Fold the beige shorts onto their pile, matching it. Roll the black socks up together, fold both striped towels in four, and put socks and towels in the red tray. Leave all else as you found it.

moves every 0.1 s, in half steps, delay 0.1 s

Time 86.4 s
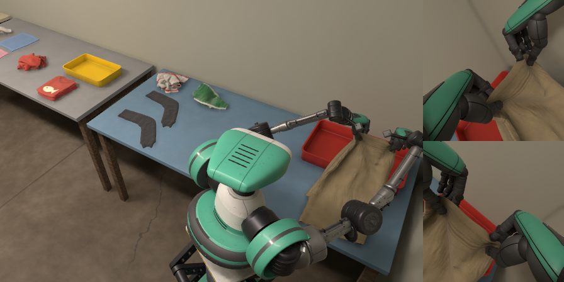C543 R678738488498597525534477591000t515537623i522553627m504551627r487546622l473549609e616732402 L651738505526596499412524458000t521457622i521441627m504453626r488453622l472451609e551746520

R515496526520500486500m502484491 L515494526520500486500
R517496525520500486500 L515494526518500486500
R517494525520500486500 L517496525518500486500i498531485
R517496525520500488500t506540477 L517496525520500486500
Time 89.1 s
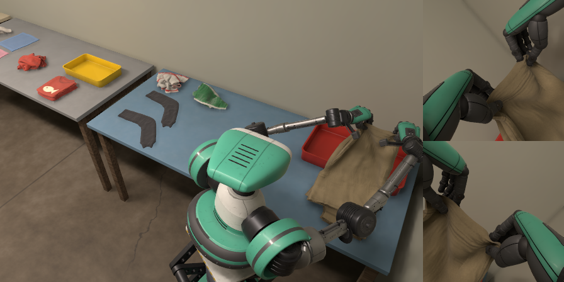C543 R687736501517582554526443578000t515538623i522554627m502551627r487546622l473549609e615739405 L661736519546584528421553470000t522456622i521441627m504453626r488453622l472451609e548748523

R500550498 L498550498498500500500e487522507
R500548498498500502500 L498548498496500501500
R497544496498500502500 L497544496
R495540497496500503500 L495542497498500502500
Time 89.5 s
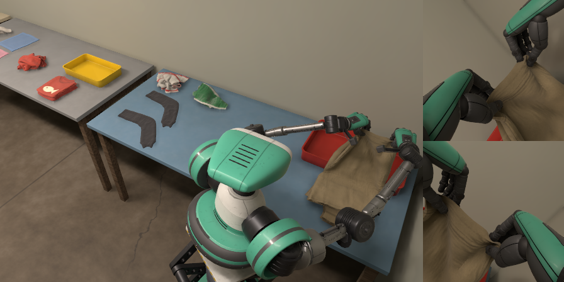C543 R687746501516583553526444579000t515538623i522554627m502551627r487546622l473549609e615745404 L661746519545585527420552469000t522456622i521441627m504453626r488453622l472451609e545752524

R497538496 L495536497498500502500
R497536496 L495534497496500503500
R497532494498500500500 L497530494
R497526493496500503500 L495528495496500503500
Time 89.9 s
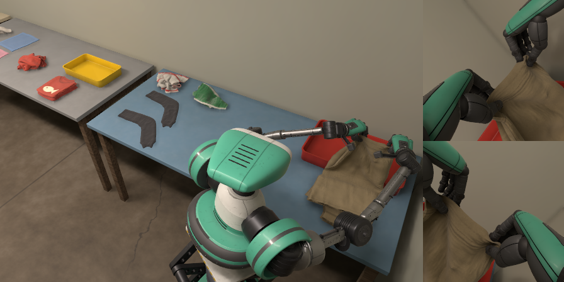C543 R686753501515584552527446580000t515538623i522554627m502551627r487546622l473549609e614749403 L660753518544586525420550468000t521456622i521441627m504453626r488453622l472451609e544756524

R494522489489500506500 L492522491491500506500
R491518485484500511500 L490518488486500511500
R486514478482500512500t506540477e508490486 L486516480482500514500
R482514471482500512500 L481516473480500514500
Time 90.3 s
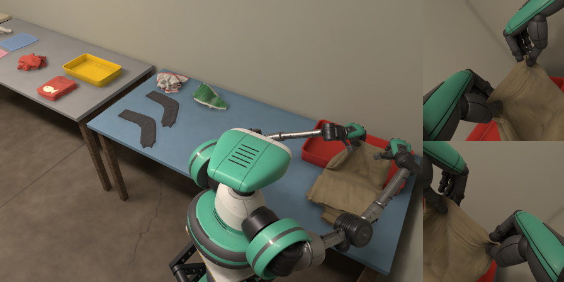C543 R685758498510589545529454584000t515538623i522554627m502550627r487546622l473549609e614750402 L659758516540590519417544465000t521456622i521441627m504453626r488453622l472451609e543758523

R480514467480500512500 L478512468480498514500
R479512465480500514500m504484491 L478510468480498514500
R480508467480500514500 L480508469482500514500
R482508469480500514500 L480510471482500514500
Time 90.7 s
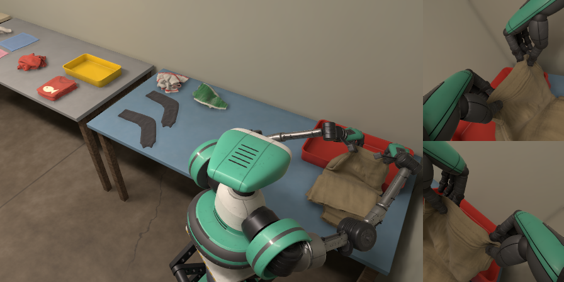C543 R681761491503594533533468589000t515538623i522553627m502550627r487546622l473549609e616750399 L654761509531595507414531460000t522457622i521441627m504453626r488453622l472451609e544759522

R482508471480500514500 L481508473480500514500
R482508471480500514500 L481508473480500514500e504498499
R482508471480500512500 L481508473480500514500e504498499
R482506471480500512500 L481508473480500514500e504500497
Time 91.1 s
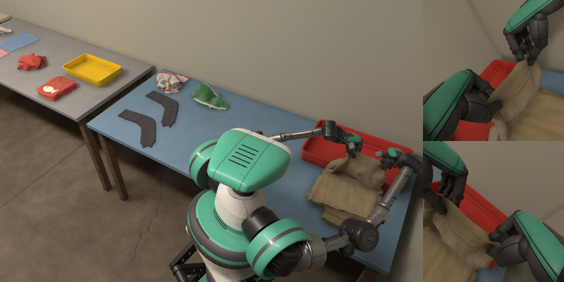C543 R677764485494598521535483592000t515538624i522553627m503551627r487546622l473549609e617749397 L650764503523597494412518457000t522457622i521441627m504453626r488453622l472451609e545759521

R480506471480500512500 L481506473480500514500
R480506471478500514500 L481504473482498514500
R480504471478500514500 L481504473482498514500
R483502473480500512500 L481504475482500512500
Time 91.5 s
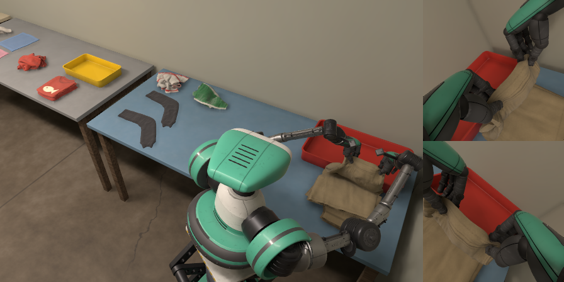C543 R672765479485599507536499593000t515538624i522553627m503551627r487546622l473549609e618747397 L646765497514597481411504455000t521457622i521441627m504453626r488453622l472451609e546759520

R488502482487500509500 L487502484487500509500
hold
R500498498 L498498498
hold
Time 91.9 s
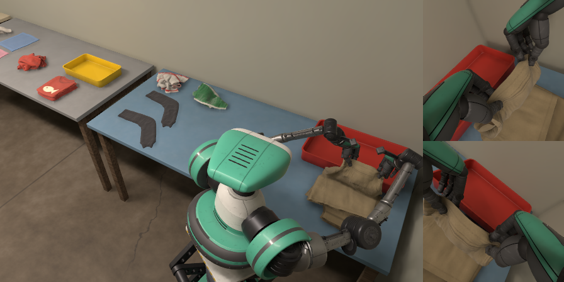C543 R670766476480598500536507593000t515538624i522553627m503551627r487546622l473549609e618745397 L644766494509596474411497455000t521457622i521441627m504453626r488453622l472451609e547760519

hold
hold
hold
hold
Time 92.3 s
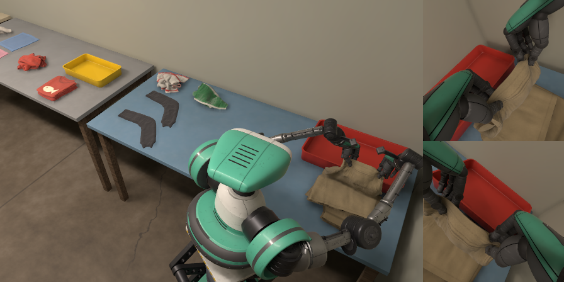C543 R670766476480598500536507593000t515538624i522553627m503551627r487546622l473549609e618745397 L644766494509596474411497455000t521457622i521441627m504453626r488453622l472451609e547760519

hold
hold
hold
hold
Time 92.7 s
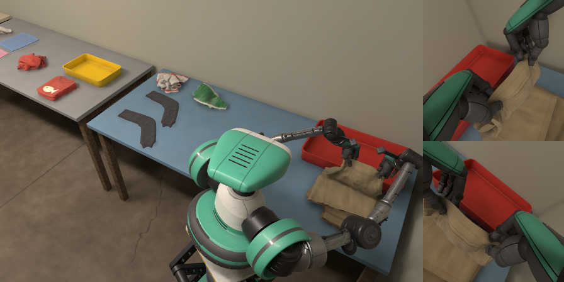C543 R670766476480598500536507593000t515538624i522553627m503551627r487546622l473549609e618745397 L644766494509596474411497455000t521457622i521441627m504453626r488453622l472451609e547760519

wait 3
R499500496 L498500498
R491506483506500497500 L489508486504500497500
R482514471509500494500 L480516471509500494500
R476522462511500492500 L474520462511500492500
R476522460511498492500 L474520460511500492500
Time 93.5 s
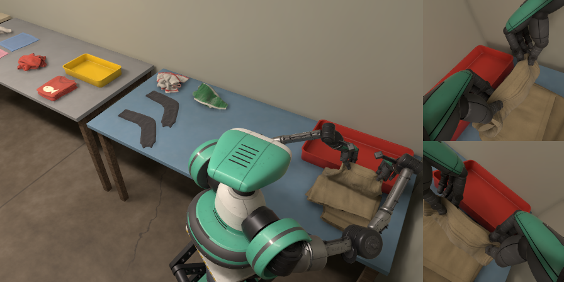C543 R668768473483598504537503593000t515538624i522553627m503551627r487546622l473549609e618750392 L642768490512597478411501455000t521457622i521441627m504453626r488453622l472451609e545762520

R476524462511498494500 L475524464511500494500
R479526463511500494500 L477524466511502494500
R479528465511500494500e486542436 L480526467511502494500
R479528465511500492500 L480528467511500492500
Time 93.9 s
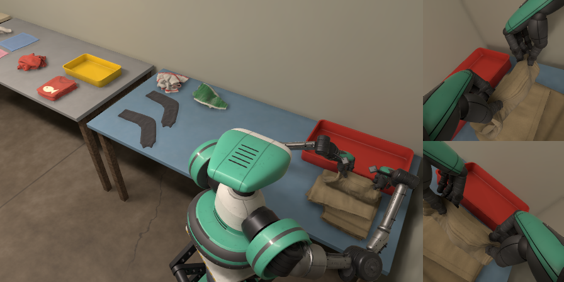C543 R664773466488599511536494593000t515538623i522553627m503551627r487546622l473549609e617762379 L638773483517597485411509456000t522457622i521441627m504453626r488453622l472451609e542766520

R482528467511500492500 L480528467511500492500
R482530469513500493500 L478530470511500492500
R482532471513500493500 L481530473511500494500
R483534473513500491500 L483534473511500494500
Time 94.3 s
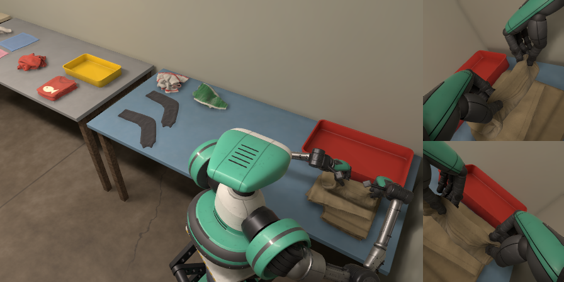C543 R660779460493598519536485592000t515538623i522553627m503551627r487546622l473549609e613769367 L634779477523597493412517456000t522457622i521441627m504453626r488453622l472451609e540770519

R485536472513500491500 L483536473513500491500
R485538474513498491500 L483538475513500491500e487514498
R485540474513498491500 L483540477513500491500e489514498
R487540476513500491500 L485540476511500492500e489514496
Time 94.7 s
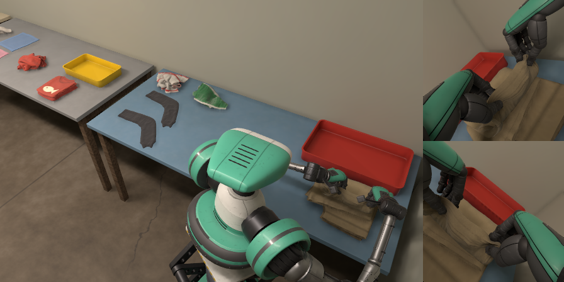C543 R657786455499596527534475591000t515538623i522554627m503551627r487546622l473549609e607776357 L631786473528596501413526458000t522456622i521441627m504453626r488453622l472451609e537774518

R487544476513500493500 L485542476511500492500
R490542478513500491500 L486540478513500491500i498531485
R488544480513500491500 L486542480513502493500
R490542481513500491500 L486542482513502491500
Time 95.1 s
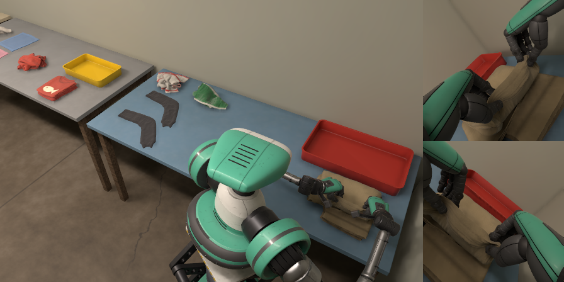C543 R655795451504593535532465588000t515539623i522554627m503551627r487546622l473549609e600781348 L629795469533594510415534461000t522456622i521441627m504453626r488453622l472451609e535777517

R491542483513500491500 L489542484513500491500
R491544483515500491500 L489544484513500491500
R491546485514500489500 L491544485513500491500
R493544487513500491500 L491544487513500491500e495512493
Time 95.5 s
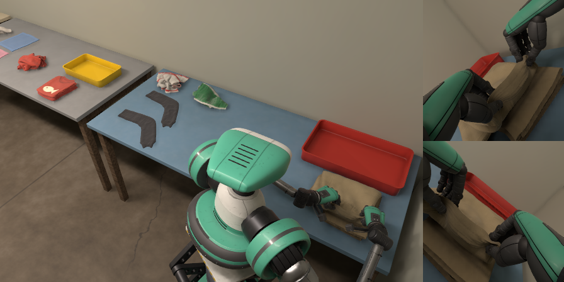C543 R653803448510589544530455584000t515539623i522554627m503551627r487546622l473549609e592784342 L627803466539590517417543464000t522456622i522441627m504453626r488453622l472451609e533781514

R497528493507502495500 L492528491509500494500
R499512496
L500502502
R502502500500500500500 L500502502
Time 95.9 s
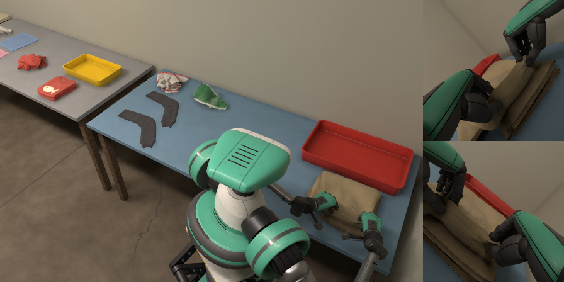C543 R653808447513587548529450582000t515539623i522554627m503551628r487546622l473549609e587787340 L626808464542588522418547467000t522456622i522440627m504453626r488453622l472451609e533783513

hold
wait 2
Rt505538478i496470485m503484491r500501500l500501500 Lt499466480i497530486m501511493r500499500l500499500
Rt503525488i498484493m502494495r500509501l499506501 L498500502t497480490i498519492m500501497r499492501l498493501
Rt501499498i499505499m501511498r498521502l496518501 L496500501t494507500i499499497m500487501r499479502l498482502
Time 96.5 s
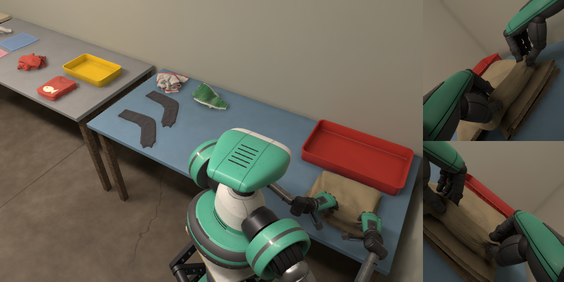C543 R653808447513587548529450582000t515539623i522554627m502551628r487547622l473549609e587787340 L626808464542588522418547467000t522456622i522440627m504453626r488453622l472451609e533783513

R500500498t499482501i499518500m501518499r498528501l499522500 Lt493524502i500486498m500477500r499478501l500476500
R499500496t499477501i498520499m501520498r501520499l501520499 L496500499t493528502i500486498m500479500r501481499l502482499
R497500494t499480502i498518498m501515499r502509498 L496500499t495524501i500486499m500482499r501492498
R497498494500498500500t500493500i499506498m500507499l501506499 L493500497t497515500i500496500m500491500r501496499l501495499
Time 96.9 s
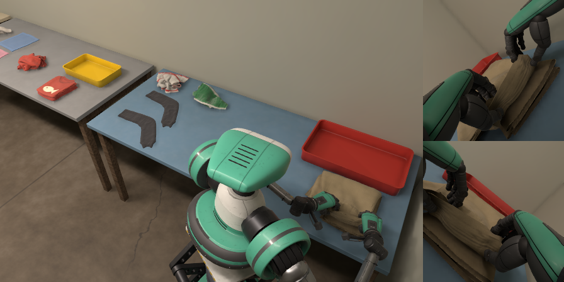C543 R653808446513587548529450582029t515525624i522569627m504568626r486573623l471571610e587787340 L626808464542588522418547467028t516475624i521429625m504433625r487430623l471428610e532783513

R495498495i500500499m500501500 L493498495t499503500m500497500
R495498495t500502500 L493498493t501496500i500502500
R495500495 L495498493t501490500i500501500r500503500l500503500
R497500493i500499501 L493500493t502485499i500503500m500502500
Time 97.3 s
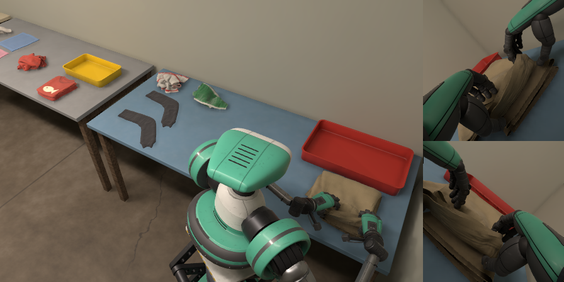C543 R652808445513587548528450582042t515518624i521575625m504575625r487575621l472577609e586786339 L624808464542588522418547467045t514485624i521425625m504425625r488426622l472423609e532783513

R497500493 L493500493t502482497i500506499m500503499
R494500491 L493500493i500506499m500504499r500502500l500503500
R494498491 L493498493t500495499m500503500r500503500l500504500
R494498489 L490498492498500500500t499502501i500501500r500504500l500504500
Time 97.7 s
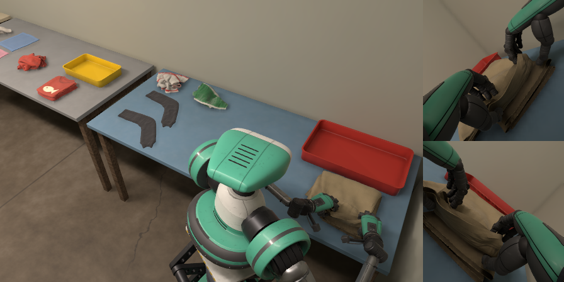C543 R651808444513587548528450582040t515519624i521574626m504574625r487575621l472577609e586786337 L623808462542588522418547467022t516466622i521430624m504428624r488429622l472427609e532784513

R494498489498500502500 L490500490t499504502m500501501l500503500
R489500484496500503500 L487500486496500503500t499504502i500499501r500503500l500503500
R486500480494500503500 L484498481494500503500t499503501m500501500
R483500475493500503500 L479498477493500505500m500502500r500502500l500502500
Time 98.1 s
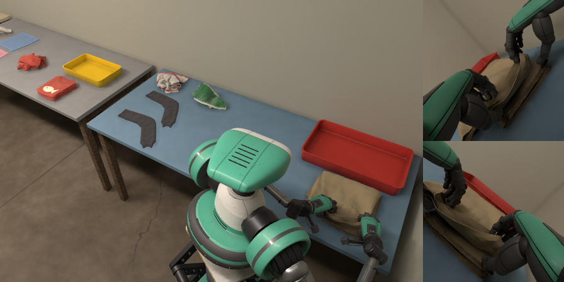C543 R650808441512587547529451583040t515519624i521574626m504574625r487575621l472577609e585785335 L621808460541589521418546466024t516469623i521431625m504430625r488433622l472431609e531785512

R482500471493500505500 L477500474495500505500i500501500r500502500l500502500
R482502469495500505500 L477500474495500505500t500501500e504506489
R482502471495500505500 L479500474494500503500e504504491
R485500474494500503500 L481500477494500503500
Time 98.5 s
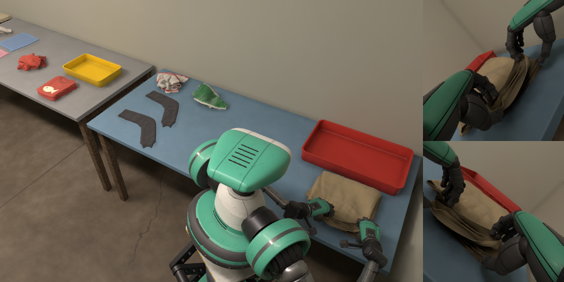C543 R646809436510590543530456585040t515519624i521574626m504574625r487575621l472577609e583782329 L617808455538591517417542464025t515471624i521431625m504432625r488436622l472434609e531786510

R486498478493500503500 L484500479493500503500t500508500i500496500m500495500r500490500l500490500
R489496486493500505500 L489496486493500505500t500509500i500495500m500494500r500489500l500489500
R494488491491500506500 L494488491491500506500
R497470494489500508500 L497470496489500508500
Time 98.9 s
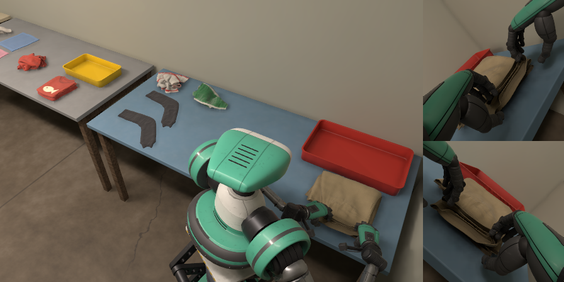C543 R643808431507592539531460586040t515519624i521574626m504574625r487575621l472577609e582778325 L613808451536592513415538463035t515478624i521428625m504428625r488428622l472426609e532787508

R495450497487500509500 L497450496487500509500m500499500
R496432501487500509500 L500432498487500509500
R498428500487500509500 L500428500487498509500e526484497
R498450500491500506500 L500450502
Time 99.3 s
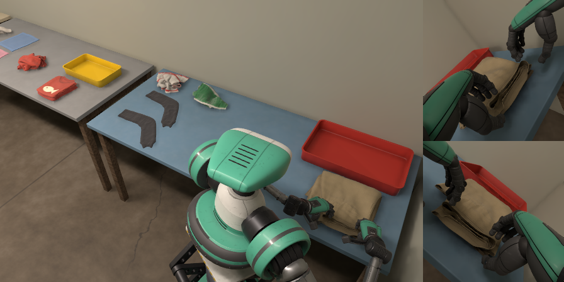C543 R642800430502595532533469589040t515519624i521574626m504574625r487575621l472577609e587774325 L613800450531595505414530460040t515481624i521426625m504426625r488425622l472423609e533787507

R500478500 L500478502498500502500
hold
hold
hold
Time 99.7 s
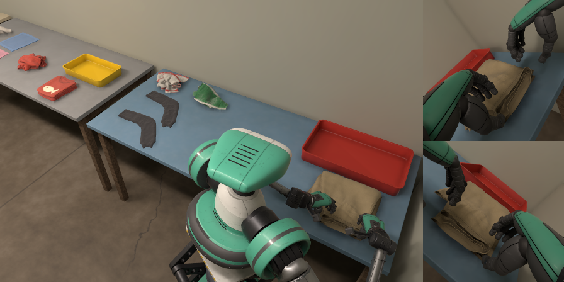C543 R642794430500596528534474590040t515519624i521574626m504574625r487575621l472577609e590771326 L613794450528596502413527459040t515481624i521426625m504426625r488425622l472423609e536785507

hold
hold
L500502498
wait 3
R498480511494506501500 L493476530501506506500
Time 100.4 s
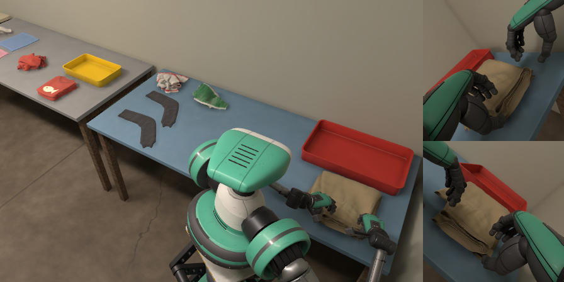C543 R642794430500596528534474590040t515519624i521574626m504574625r487575621l472577609e590772326 L613794450528596502413527459040t515481624i521426625m504426625r488425622l472423609e536785507

R495458519490514500500 L487452561502514512500
R493444528486518499500 L483440583503516514500
R491446528486518499500 L480444585503518514500
R491446528486518499500 L479446583503518514500
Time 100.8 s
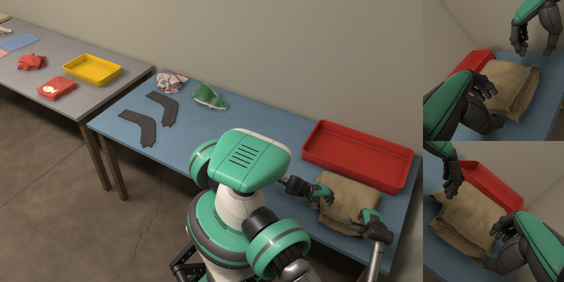C543 R641787433502597522541479589040t515519624i521574626m504574625r487575621l472577609e594770329 L610787459523597502409522465040t515481624i521426625m504426625r488425622l472423609e533781514

R493446526485520497500 L481448583505518513500
R491448528486520499500 L479454583505516513500e465460553
R489448530487518498500 L480458585503516514500
R488448531490518502500 L478460588500514512500
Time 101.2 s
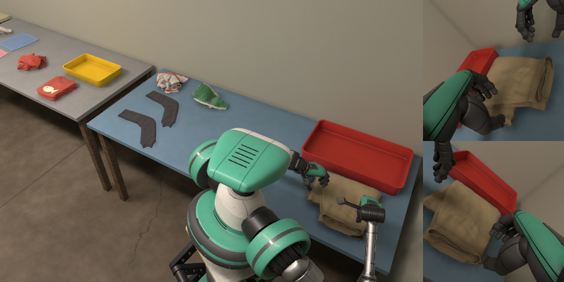C543 R640777438505599512553487584040t515519624i521574626m504574625r487575621l472577609e603770339 L606777475514599502404514478040t515481624i521426625m504426625r488425622l472423609e526775525

R489448530493518503500 L478462588500512510500
R488450531494518503500 L476466590500512508500
R486452531494518503500 L476468590500512508500
R486452533495518505500 L475470592500512508500
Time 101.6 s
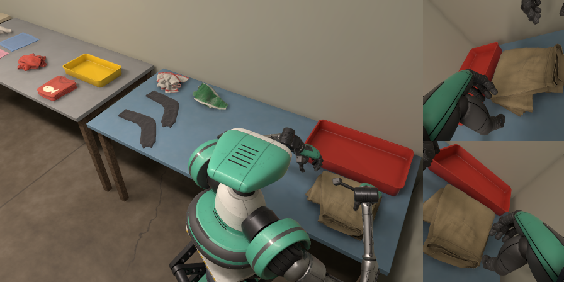C543 R638767443504600506563493577040t515519624i521574626m504574625r487575621l472577609e611767352 L601769493507600501401507487040t515481624i521426625m504426625r488425622l472423609e516768534

R484452534495518505500 L475472592499510506500
R484452536493518505500 L475474594499510506500
R482454534494516503500e523456559 L476478588499510506500
R488470523496510503500e515466534 L485486558501508504500
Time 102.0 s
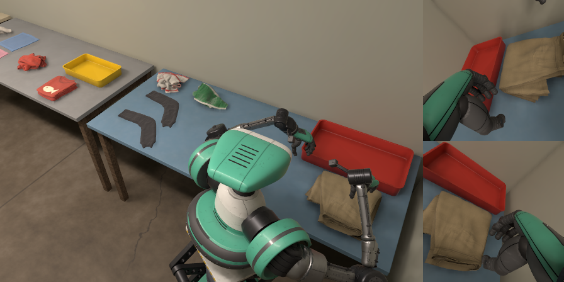C543 R635757450501600502573498569040t515519624i521574626m504574625r487575621l472577609e616762365 L595763511502600500400502495040t515481624i521426625m504426625r488425622l472423609e506763538

L494494523
R500500498
hold
hold
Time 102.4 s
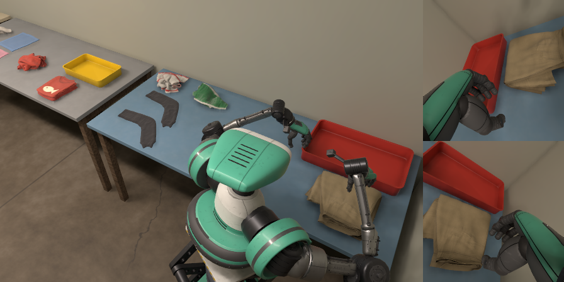C543 R633754453500600500576500565040t515519624i521574626m504574625r487575621l472577609e618758370 L593761519500600500400500499040t515481624i521426625m504426625r488425622l472423609e502761540

L498500500
hold
R500498500 B498504505
B496512515
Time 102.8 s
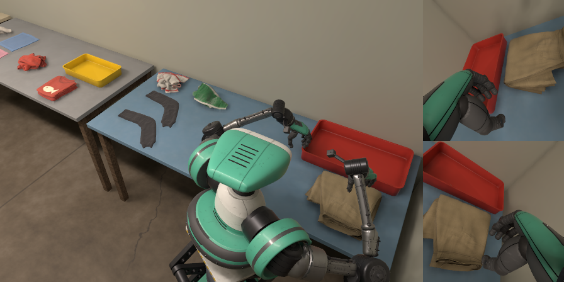C543 R633754453500600500575500566040t515519624i521574626m504574625r487575621l472577609e618758370 L593761519500600500400500499040t515481624i521426625m504426625r488425622l472423609e502761540

B492522527
B489531538
L494500509498500500500 B486538547
B484544555
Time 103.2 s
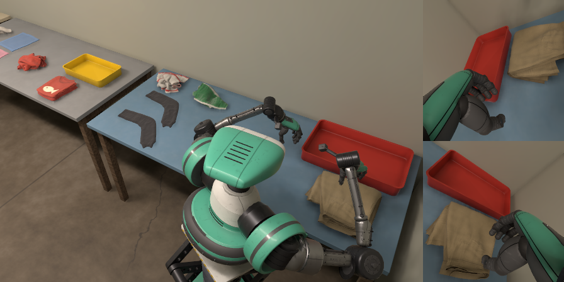C543 R625754465500600500571500570040t515519624i521574626m504574625r487575621l472577609e615758382 L581761528500600500400500492040t515481624i521426625m504426625r488425622l472423609e488761544

B482547560
B481550564
B480551565
B480551564
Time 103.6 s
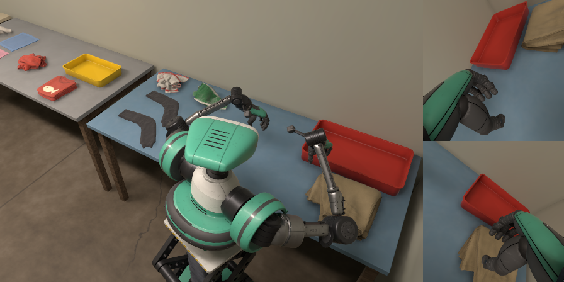C543 R600754496500600500559500581040t515519624i521574626m504574625r487575621l472577609e604758412 L547761552500600499403499476040t515481624i521426625m504426625r488425622l472423609e453760551

B481549561
L499498496 B484544556
B486538549
B489531540
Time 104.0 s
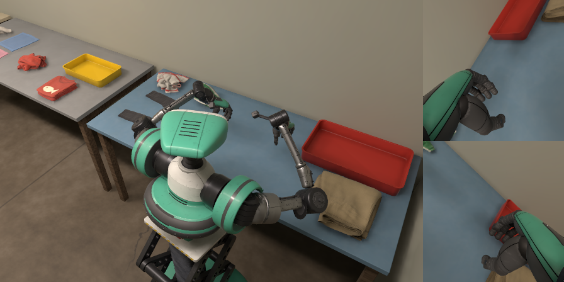C543 R568753524500600500544500590040t515519624i521574626m504574625r487575621l472577609e587758441 L506761569500600499408500460040t515481624i521426625m504426625r488425622l472423609e415760553

B492524530
B495515518
hold
B500504501
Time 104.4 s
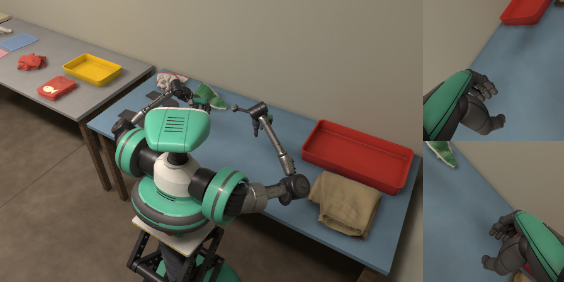C543 R550753536501600500536500593040t515519624i521574626m504574625r487575621l472577609e577758455 L484761575500600499412500452040t515481624i521426625m504426625r488425622l472423609e395760551

B501508499
B501516500
B501522500
B502528500
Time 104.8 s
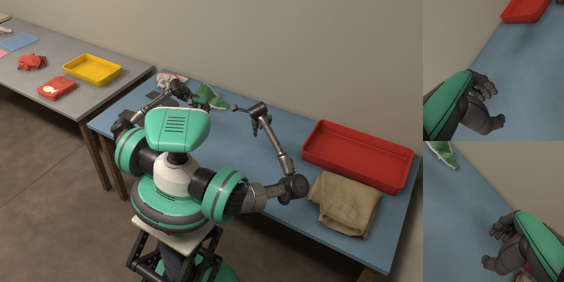C543 R549754537500600500536500593040t515519624i521574626m504574625r487575621l472577609e574758457 L483761576499600500412499452040t515481624i521426625m504426625r488425622l472423609e392760552

B502533500
B503539500
B503543500
B503548499
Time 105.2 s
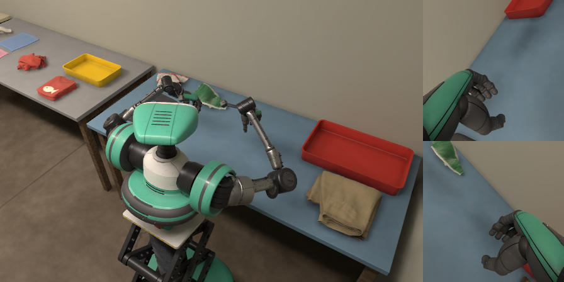C543 R538754545500600500536500593040t515519624i521574626m504574625r487575621l472577609e564758465 L472761585500600500412500452040t515481624i521426625m504426625r488425622l472423609e382760560

B503552500
B503557500
B504560500
B504563499
